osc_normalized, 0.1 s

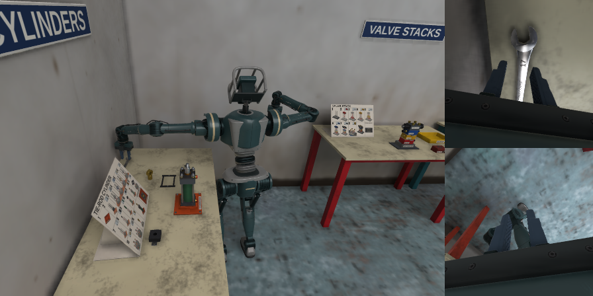R 333 -378 215, 1 -1 -100, -51 -86 0, 25. L 278 755 36, 0 1 -100, -36 -93 0, 38. Base. Camera -1325 575 967, 83 -27 -48, -28 -96 5

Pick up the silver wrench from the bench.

[0.000, 0.000, 0.000, 0.000, 0.000, 0.000, 0.55, -0.004, -0.012, -0.036, -0.005, 0.004, 0.090, 0.32, 0.000, 0.000, 0.000]
